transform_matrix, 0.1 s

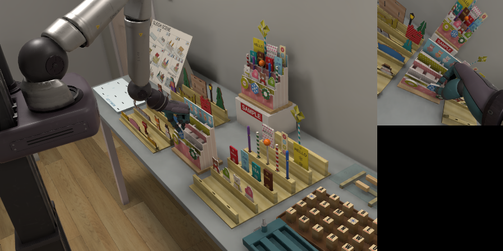R 435 207 145, 5 1 -100, 99 9 5, 0, tips 15 38 125, 16 53 126, 7 45 65, -10 42 57, -22 42 52. Base. Camera 81 -1037 917, 25 82 -51, 92 -36 -13
matrix: -0.088 0.995 0.053 0.435 0.996 0.088 0.009 0.207 0.004 0.053 -0.999 0.145; gripper: 0.000; thumb: 0.015 0.038 0.125; index: 0.016 0.053 0.126; middle: 0.007 0.045 0.065; ring: -0.010 0.042 0.057; little: -0.022 0.042 0.052
base: 0.000 0.000 0.000

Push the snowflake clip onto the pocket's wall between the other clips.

matrix: -0.071 0.994 0.083 0.434 0.997 0.071 0.005 0.205 -0.001 0.083 -0.997 0.131; thumb: 0.016 0.046 0.122; index: 0.017 0.046 0.123; ring: -0.011 0.042 0.057
